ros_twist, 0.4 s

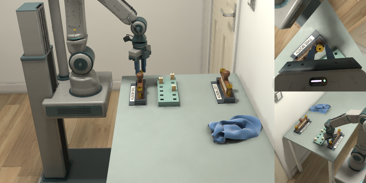R 338 -16 859, 0 0 -100, 61 79 0, 34. Camera 405 -1619 1594, -5 88 -47, 100 3 -4

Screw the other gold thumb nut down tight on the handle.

twist: {linear: {x: 0.000, y: 0.000, z: 0.001}, angular: {x: 0.00, y: 0.00, z: 2.25}}
gripper: {position: 0.034}
